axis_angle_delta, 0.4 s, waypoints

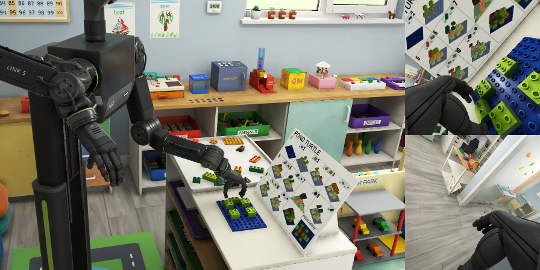R 278 -443 421, -1 0 -100, 92 -39 -1, 81, tips 13 -10 103, 18 89 104, 3 90 105, -11 90 102, -24 88 86. L 496 187 39, -6 13 -99, -86 -51 -2, 46, tips 13 -10 104, 20 -70 105, 5 -68 105, -8 -34 55, -18 -33 50. Base. Camera 675 -1260 910, -19 90 -40, 97 23 5

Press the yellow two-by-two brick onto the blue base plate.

right position: -0.1 0.1 0.0; thumb: 0.0 0.0 0.0
left position: -6.9 11.9 3.2; rotation: -0.25 -0.05 -0.97 22.3; gripper: 4.6; thumb: 0.0 0.0 0.0; index: 0.0 0.1 0.0; middle: 0.0 -0.1 0.0; ring: 0.0 0.0 0.0; little: 0.0 0.0 -0.1
base: 0.0 0.0 0.0
